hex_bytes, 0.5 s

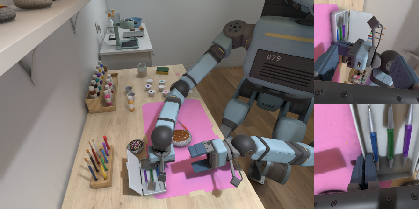R -1 623 379, -3 100 0, -98 -3 -18, 2. L 116 518 332, -96 21 -17, -21 -98 -4, 94. Camera 1397, -2 63 78, 100 3 0

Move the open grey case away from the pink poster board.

61E85359B8057FE7D8FFB800800800800800800000
